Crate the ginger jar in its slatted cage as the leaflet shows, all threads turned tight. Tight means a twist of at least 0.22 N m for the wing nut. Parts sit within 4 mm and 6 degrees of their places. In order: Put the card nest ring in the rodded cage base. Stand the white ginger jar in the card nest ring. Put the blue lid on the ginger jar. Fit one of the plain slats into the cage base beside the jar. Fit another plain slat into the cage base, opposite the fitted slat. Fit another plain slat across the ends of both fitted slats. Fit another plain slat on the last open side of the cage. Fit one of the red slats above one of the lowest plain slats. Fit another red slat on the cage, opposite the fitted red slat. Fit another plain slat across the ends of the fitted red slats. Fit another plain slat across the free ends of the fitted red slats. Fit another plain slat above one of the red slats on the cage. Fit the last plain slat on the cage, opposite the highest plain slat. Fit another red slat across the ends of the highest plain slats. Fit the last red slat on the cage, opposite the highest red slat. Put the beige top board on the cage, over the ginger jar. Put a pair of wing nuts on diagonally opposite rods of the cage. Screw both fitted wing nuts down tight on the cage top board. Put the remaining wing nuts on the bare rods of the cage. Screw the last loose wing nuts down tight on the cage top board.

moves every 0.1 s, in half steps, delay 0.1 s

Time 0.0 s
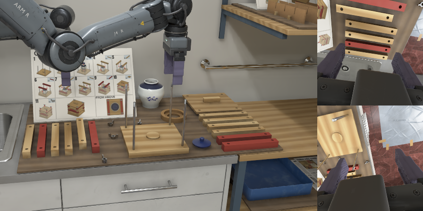C522 R514591526500600500523500403094e443559474 L423610564500600500523500403094e334572564

hold
B502499503
B508497511
B515494521
B523491531
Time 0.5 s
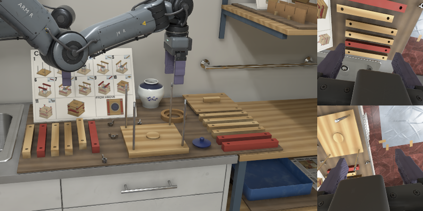C522 R515592529500600500525500403094e445559475 L424610565500600500525500403094e335572563

B530489541
B537487550
B542485557
B547484564
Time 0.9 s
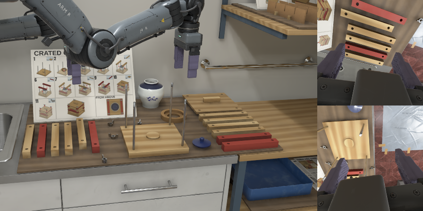C522 R526592547500600500538500408094e462559483 L430610570500600500538500407094e341572557

B551483569
B554482573
B556482576
B557482578
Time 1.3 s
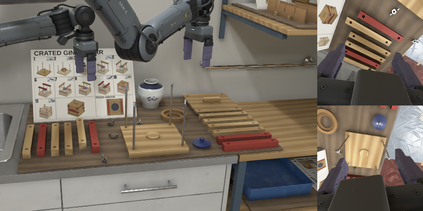C522 R537592578500600500557500418094e487559500 L438610579500600500557500418094e354572547

B557482577
B556481575
B553482571
B549484567
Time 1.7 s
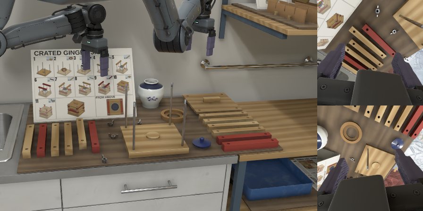C522 R541591613500600500575500434094e511559527 L445610592500600500575500434094e370572541

B545485562
B540486555
B534488546
B527490537
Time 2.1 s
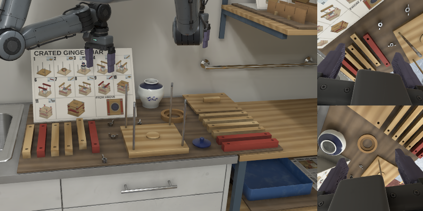C522 R538591641500600500586500449094e525559552 L447610602500600500586500449094e384572538

B520492528
B512495518
B505498508
hold
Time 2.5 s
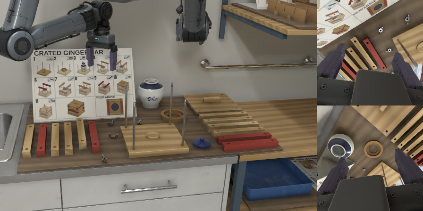C522 R535591652500600500590500456094e530559564 L448610607500600500589500455094e391572538

hold
hold
hold
R500524492508492496460
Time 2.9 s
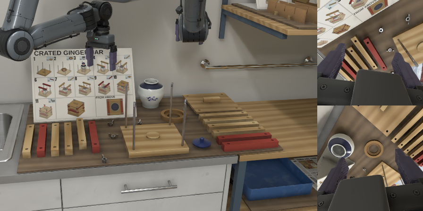C522 R535591652500600500590500455094e530559564 L448610606500600500589500455094e391572538

R499550482516482495460
R497580470520474493460
R498596466524468491500
R496606458518464493460
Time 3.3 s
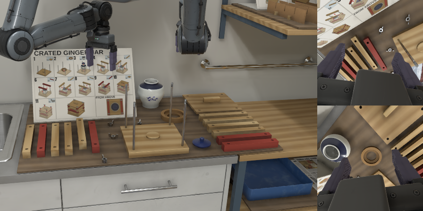C522 R535605647504599513595501470076e529566554 L448610607500600500589500455094e391572538

R494606456510464496462
R496608456502464500500
R494608452492464500500
R494606450482464499500
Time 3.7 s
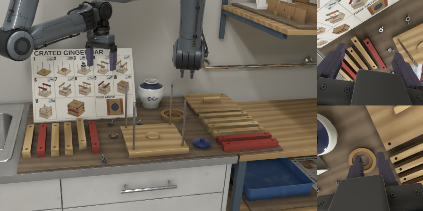C522 R534629637501598519600500498030e526574538 L448610606500600500589500455094e391572538

R496598452476466499500
R498576462478474497500
R499552472484482497500
R501526484490492500500
